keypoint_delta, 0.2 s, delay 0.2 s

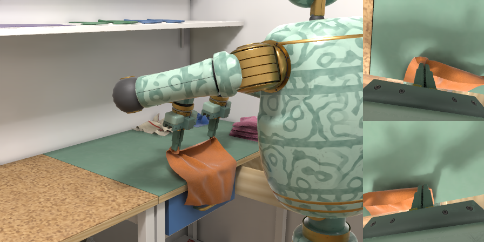R 109 423 1515, -16 98 14, 65 0 76, 2. L -17 424 1363, -15 98 14, 65 0 76, 2. Base. Camera 1312, 0 24 97, 100 0 0

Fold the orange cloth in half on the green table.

R472496523489498505495498512 L472497523494496511488496504 B500500500
